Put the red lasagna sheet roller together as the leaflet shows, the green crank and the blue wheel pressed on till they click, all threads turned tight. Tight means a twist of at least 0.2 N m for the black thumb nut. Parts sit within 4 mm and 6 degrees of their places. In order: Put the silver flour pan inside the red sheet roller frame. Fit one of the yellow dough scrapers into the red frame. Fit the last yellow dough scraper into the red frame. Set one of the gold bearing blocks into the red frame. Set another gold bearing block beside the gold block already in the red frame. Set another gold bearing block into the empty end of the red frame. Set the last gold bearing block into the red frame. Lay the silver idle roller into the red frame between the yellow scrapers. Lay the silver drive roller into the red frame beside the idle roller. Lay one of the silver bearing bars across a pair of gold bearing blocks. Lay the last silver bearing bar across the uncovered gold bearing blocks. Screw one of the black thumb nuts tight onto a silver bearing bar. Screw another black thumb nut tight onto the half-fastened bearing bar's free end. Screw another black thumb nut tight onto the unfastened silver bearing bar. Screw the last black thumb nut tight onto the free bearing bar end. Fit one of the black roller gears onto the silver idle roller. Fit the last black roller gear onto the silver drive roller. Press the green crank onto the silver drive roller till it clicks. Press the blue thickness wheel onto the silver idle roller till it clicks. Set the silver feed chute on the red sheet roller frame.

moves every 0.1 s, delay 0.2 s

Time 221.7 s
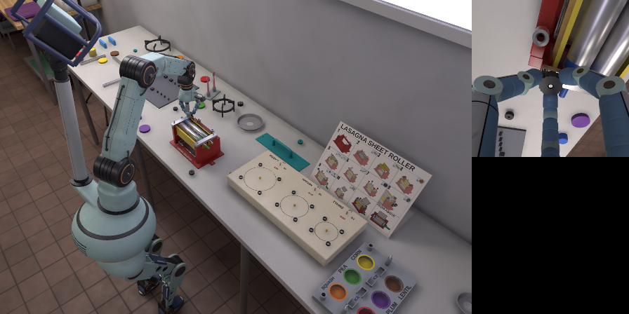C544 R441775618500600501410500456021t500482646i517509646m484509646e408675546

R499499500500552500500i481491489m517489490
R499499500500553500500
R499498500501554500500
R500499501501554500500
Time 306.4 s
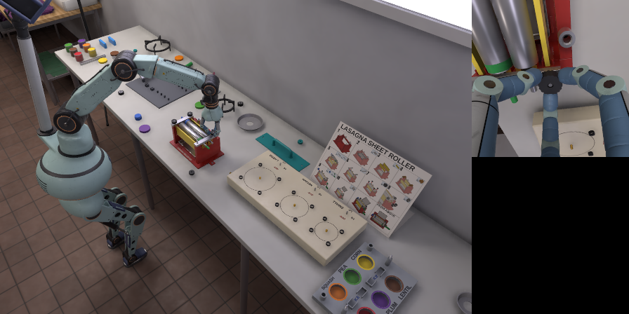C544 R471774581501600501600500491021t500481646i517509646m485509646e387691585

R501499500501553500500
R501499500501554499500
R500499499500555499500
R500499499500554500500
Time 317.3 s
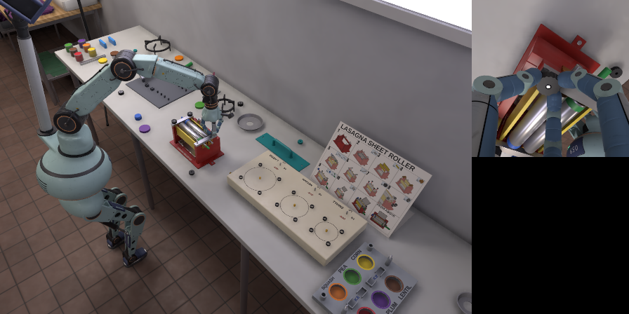C544 R471774581501600501424501435020t500480646i512511646m487513646e386691585

Rt501518491i497488497
Rt501518491i499487498m509479489
R502499500t501514494i497493498m511490493
Rt500505498i499497499m503496498
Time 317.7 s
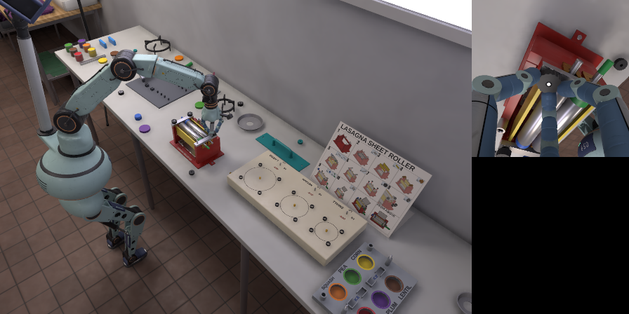C544 R470774581500600500420501441019t500479647i504515643m485506645e386691585

Rt500499500i500501499m499501500
Rt500497500i502501499m497501500
Rt500495500i504502500m496501500
Rt500493500i514501502m493504500
Rt500497500i517501503m492505500
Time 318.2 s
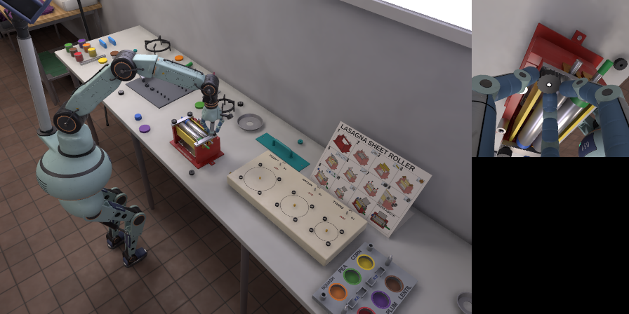C544 R471774581500600500419501441025t500477647i505518643m483509646e386691585

Ri514497503m496504501
Ri507496502
hold
Ri501498500
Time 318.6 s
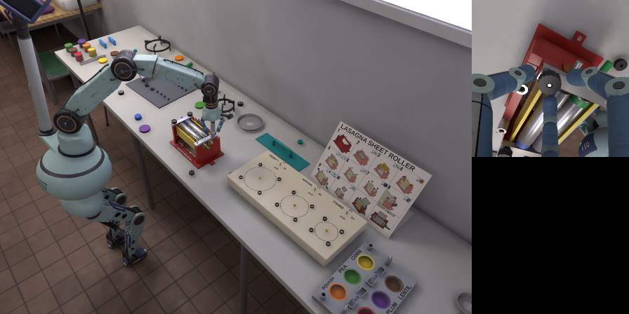C544 R471774581501600500419501441039t500473647i522517646m476514647e387691585

hold
hold
R498487497500498500500t500498500i502501500m498501500
R495474493500493500500
R490475488500482500500
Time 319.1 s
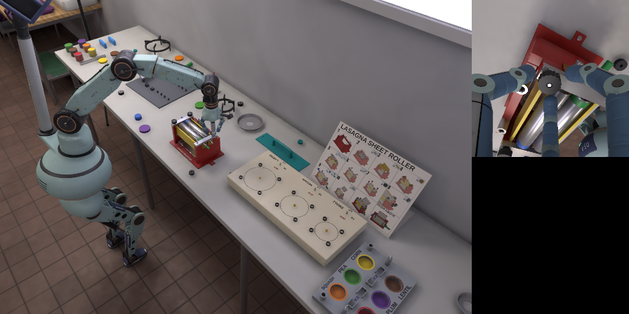C544 R471774581500600500420500440039t500473647i523514646m476514647e387691585

R486482484500471500500i501500500
R484488481500467500500
R483492479499466500500
R482495479499466500500
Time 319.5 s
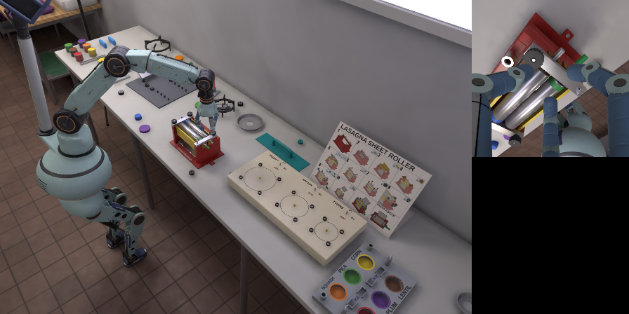C544 R466764575501600501443501418043t500471647i525515646m475515647e382685583

R482497478500466501500
R482499478500466501500
R482500478499466501500
R482500479499466501500
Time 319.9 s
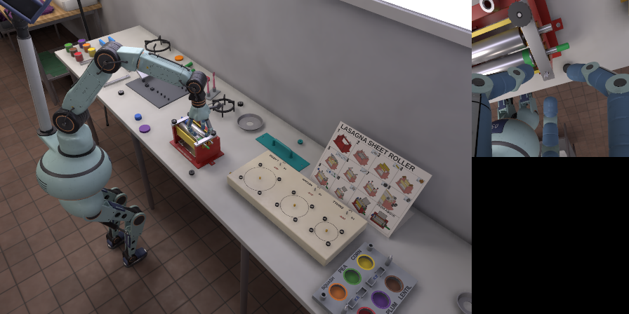C544 R458762566501600501491501400043t500471647i525515646m475515647e375679580

R482500479500466500500
R482501478500466500500
R482502478499466501500
R482505479499466501500
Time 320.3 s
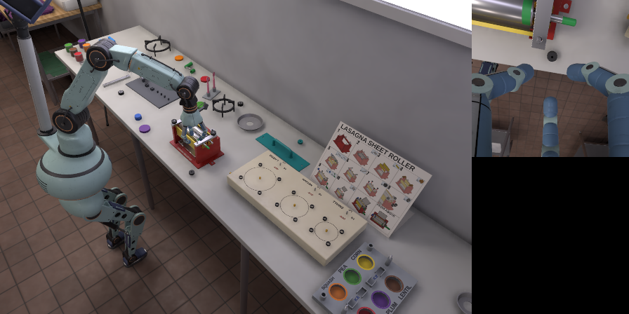C544 R450762556501600501541500409043t500471647i525515646m475515647e370675578

R483508479500466501500
R485513482500466501500
R488518485500466500500
R493522490500466500500
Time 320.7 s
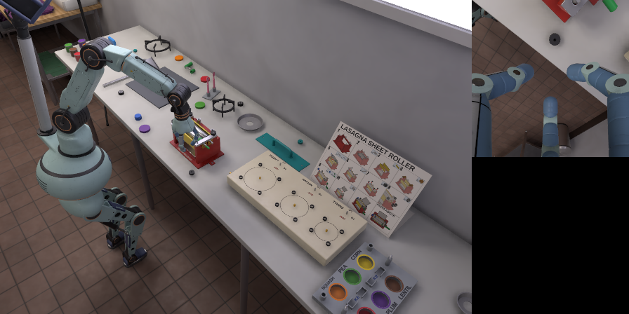C544 R442765547501600500581500441043t500471647i525515646m475515647e366672575

R497526495499466500500
R501528500499466500500
R504527503500466501500
R505527505500466501500
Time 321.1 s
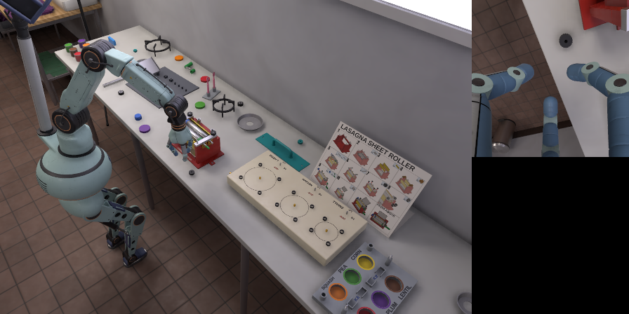C544 R440775543501600500599499489043t500471647i525515646m475515647e367673573

R506527505500466500500
R506526506500466500500
R507526507500468500500
R509524508500479500500
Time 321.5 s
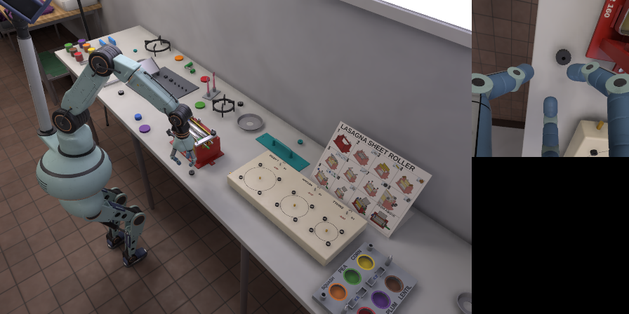C544 R442787545500600500592500540043t500471647i525515646m475515647e373678572

R510521508500490500500
R506513505
R502504502500499499500
R500500500500500499500
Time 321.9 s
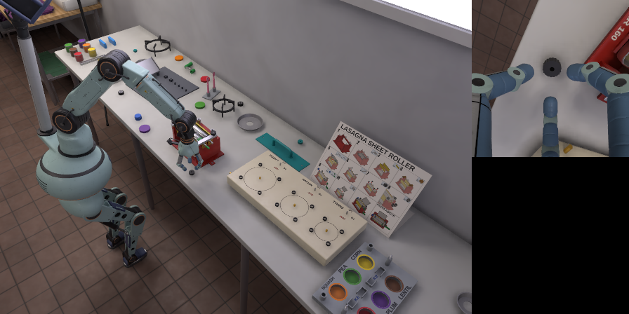C544 R446797549499600500578500563043t500471647i525515646m475515647e379684572

hold
hold
R500504500
R501509499
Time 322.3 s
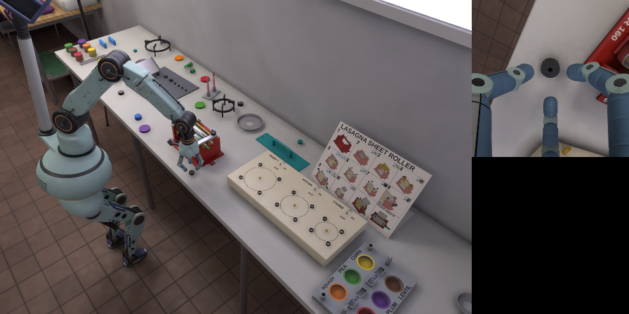C544 R446798549500600500577500563043t500471647i525515646m475515647e380684572

R501514499
R500517500
R500516500
R500513500
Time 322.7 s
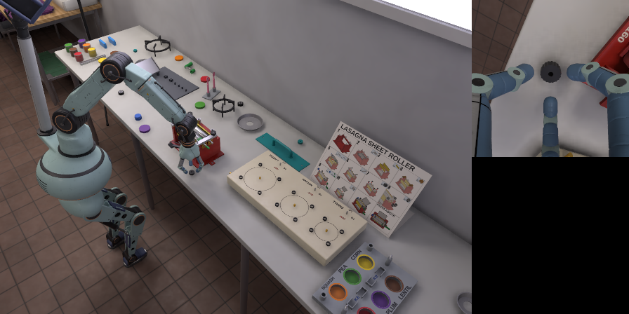C544 R446802548500600500578500563043t500471647i525515646m475515647e382686572

R500507500
hold
hold
Rt500506500i496498500m505497500
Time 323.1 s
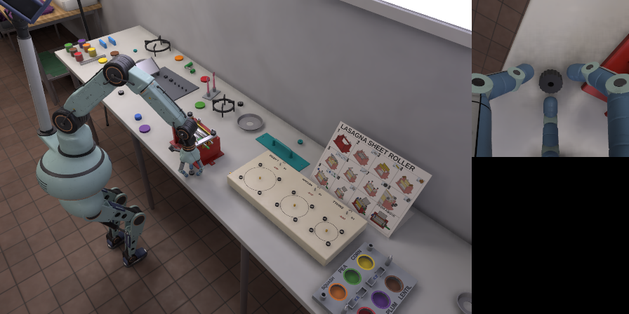C544 R446807548500600500578500563043t500471647i525515646m475515647e384688571

hold
Rt500506500i496498500m505497500
Rt500506500i496497500m505497500
Rt500506500i496497500m505497500
Rt500506500i496497500m505497500
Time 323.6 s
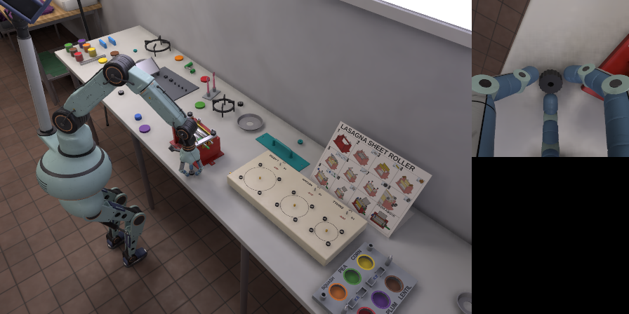C544 R446807548500600500578500563032t500477647i521513647m479512647e384688571

Rt500506500i496498500m505497500
Rt500502499i498499499m503498498
Rt500505497i493496497m507495496
Rt500507496i491494495m510494494
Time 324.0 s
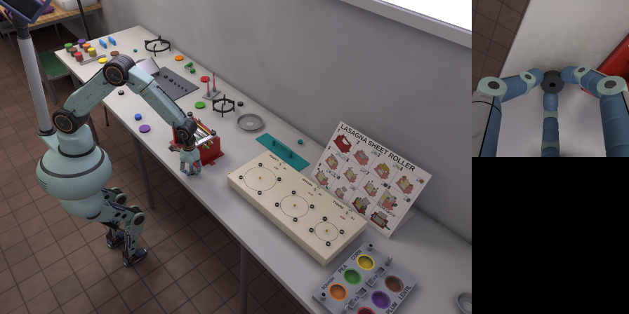C544 R446807548500600500578500563023t500483648i519511647m483510648e384688571

Ri491495496m509495496
hold
hold
R500484500500499500500t500506497
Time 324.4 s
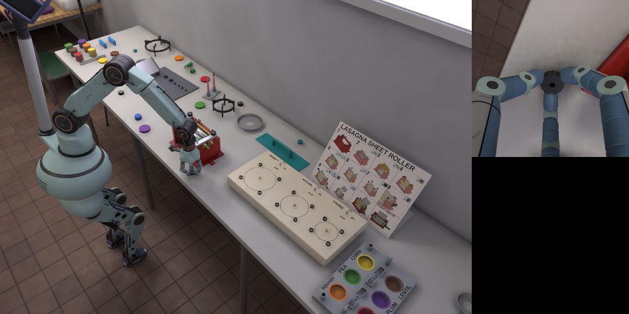C544 R446807548500600500578500563022t500483647i518510646m484510647e384688571

R500469500500495500500
R500463500500483500500
R500465500500472501500
R501465499500466501500
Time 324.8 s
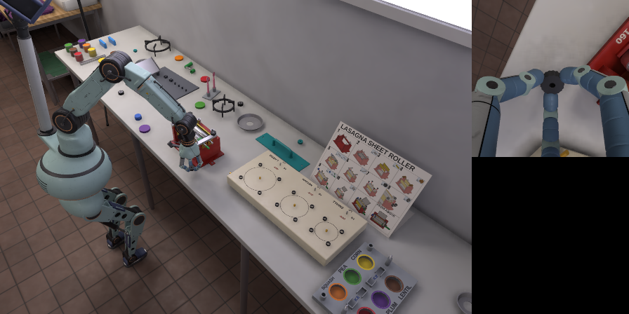C544 R446798549500600500573500568022t500483646i518510646m484510647e381685572

R501465500500465500500
R501465501500465500500
R501465501500465501500
R501465502500465501500
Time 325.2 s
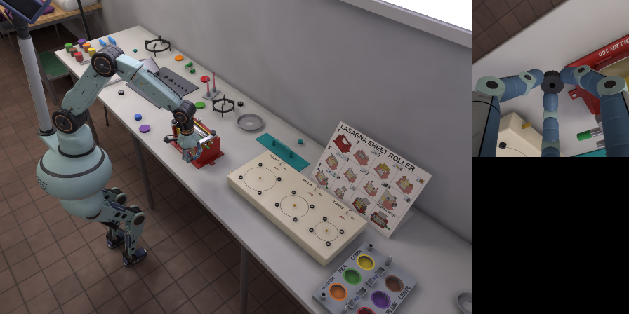C544 R446782549500600500531500595022t500483646i518510646m484510647e375679573

R502467504500466500500
R504468508500465500500
R506470513500465500500
R509478521500465500500
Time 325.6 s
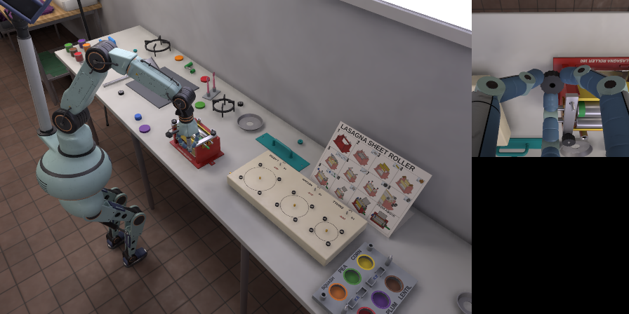C544 R447767550500600500478500598022t500483646i518510646m484510647e370675575

R511487527500465501500
R512498530500465501500
R511508528501467500500
R507518518501475500500
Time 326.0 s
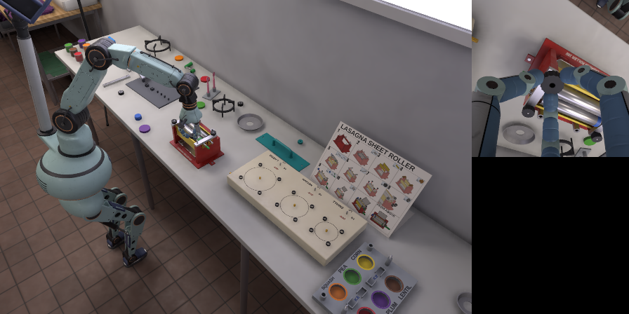C544 R451759560500600500431500573022t500483646i518510646m484510647e369675578

R503523508500485500500
R501516502500493500500
hold
hold
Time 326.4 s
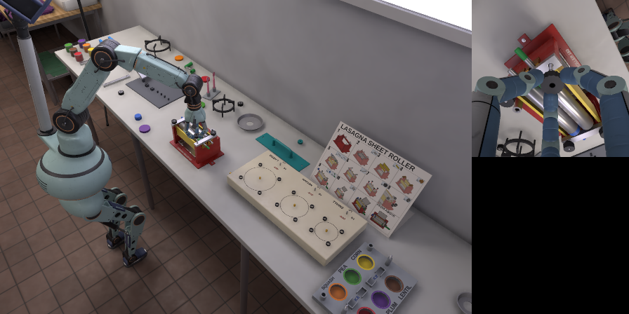C544 R454766566499600500412500547022t500483646i518510646m484510647e372677581

hold
R500504500500500499500
R500508500
R500508500500500499500
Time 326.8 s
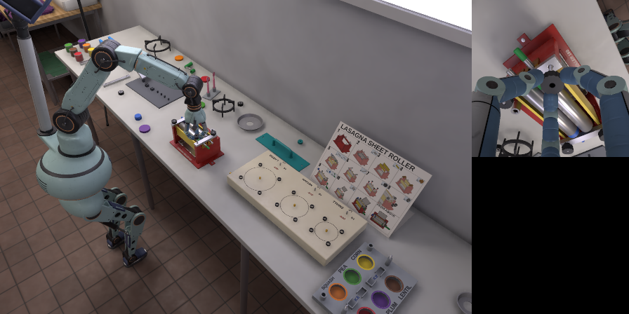C544 R454767566500600500411500546022t500483646i518510646m484510647e373677581

R500506500
R500505500
R500505500
R500506500
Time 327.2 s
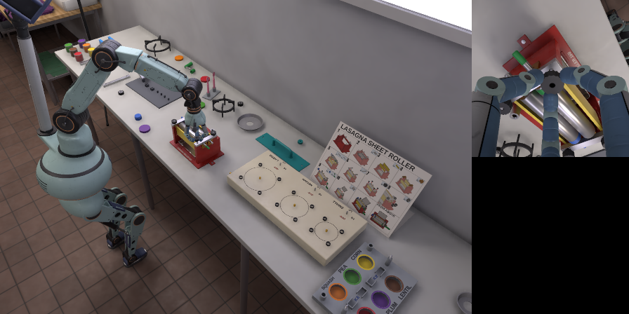C544 R454770566501600500411501546022t500483646i518510646m484510647e373678581

R500507500
R500506500
R500505500
hold
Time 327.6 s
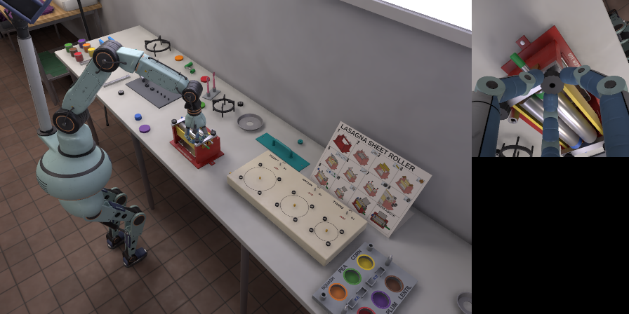C544 R454773566501600500411501546022t500483646i518510646m484510647e374678581

hold
R499501499501523500500
R499501499501546500500
R499501499500554500500
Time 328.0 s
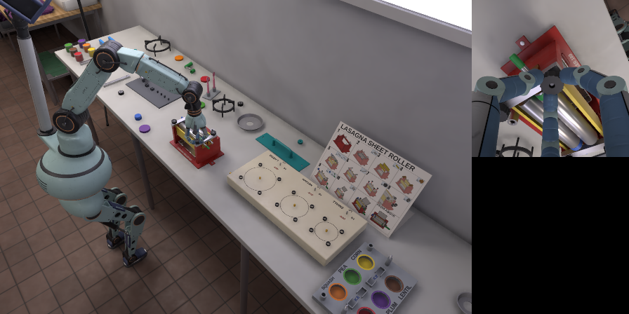C544 R454773567501600500413501550022t500483646i518510646m484510647e374679581

R498501499500554500500
R498501500501554500500
R498501500501554500500
R498501500501555500500
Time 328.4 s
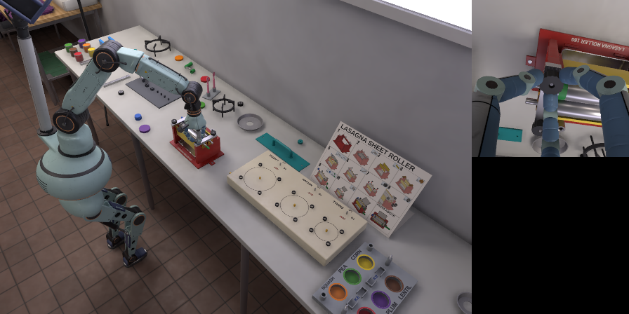C544 R454773566501600500475500597022t500483646i517509646m484510647e374678581

R498501501500554500500
R498501501500554500500
R498501501501554500500
R499501501501554500500
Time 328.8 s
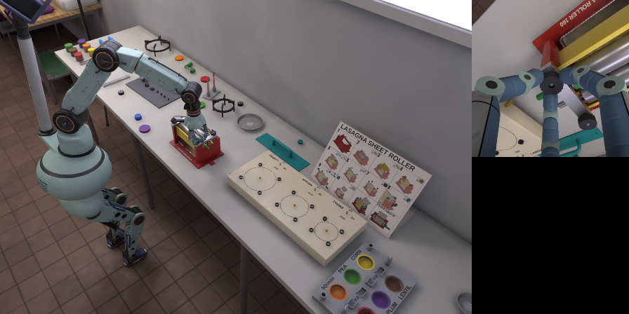C544 R453774566501600500555499584022t500483646i517510646m483510647e374678581

R499501502501555500500
R499501502501555500500
R500501502501554500500t500506498m509494495
R500501502501555500500
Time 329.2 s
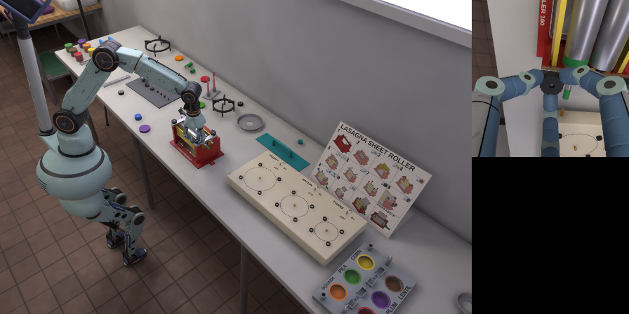C544 R453774566501600500598499518022t500483646i517510646m483510647e373678581

R500501502500555500500
R501500502500555500500
R501500502501554499500
R501501502501554499500
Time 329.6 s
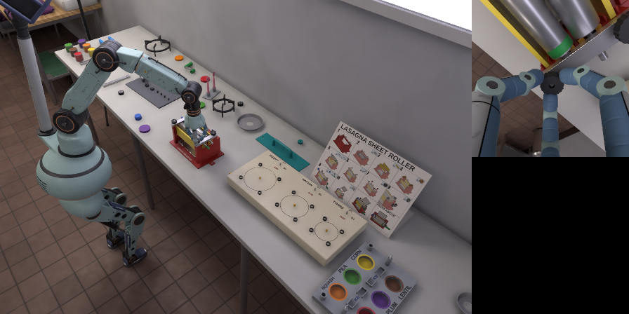C544 R453774567501600500580499440022t500483646i517510646m483510647e374678581

R501501501501554500500
R502500501501554500500
R502500501500555500500
R501501500500554500500
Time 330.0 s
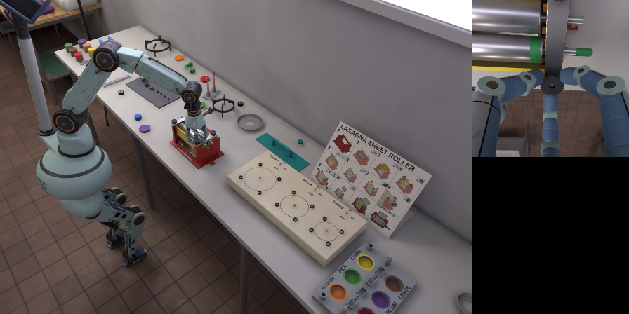C544 R453774567501600500511500401022t500483646i517510646m483510647e374678581

R501501500500554499500
R501500500500554499500
R501500499501554499500
R501501499501555500500
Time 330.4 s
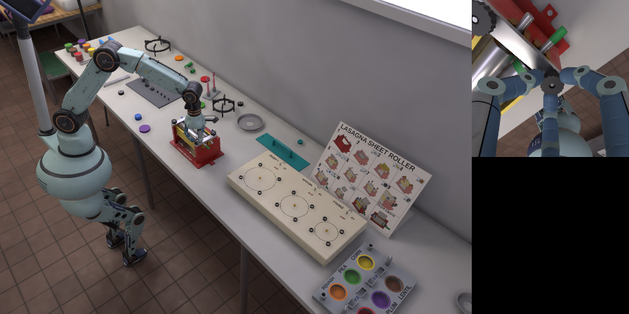C544 R454774567501600500435500424022t500483646i518510646m484510646e374678581

R501500499500550500500
R501500499500531500500
hold
R500500500500502500500
